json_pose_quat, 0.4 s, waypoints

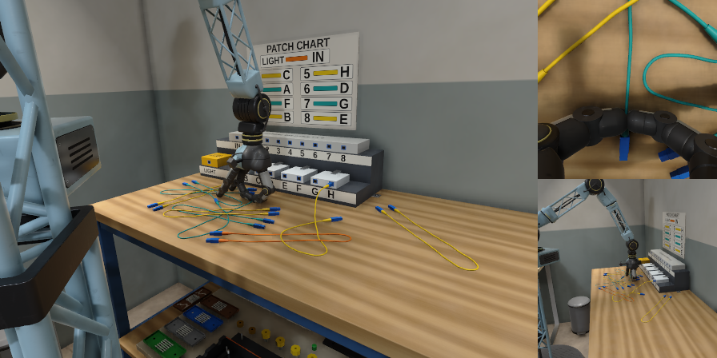R 579 -410 5, 4 4 -100, 77 63 5, 0, tips 0 -12 158, 30 113 167, 0 8 160, -30 118 163. Base. Camera -366 -271 347, 94 -19 -28, -21 -98 -4
{"arm": {"position": [0.579, -0.410, 0.005], "rotation": [0.010, 0.427, 0.904, 0.025], "gripper": 0.000, "thumb": [0.000, -0.012, 0.158], "index": [0.030, 0.113, 0.167], "middle": [0.000, 0.008, 0.160], "ring": [-0.030, 0.118, 0.163]}, "base": [0.000, 0.000, 0.000]}

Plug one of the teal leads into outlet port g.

{"arm": {"position": [0.566, -0.424, 0.053], "rotation": [0.005, 0.427, 0.904, 0.030], "thumb": [0.000, 0.006, 0.146], "index": [0.030, 0.109, 0.169], "middle": [0.000, -0.019, 0.139], "ring": [-0.030, 0.105, 0.172]}}
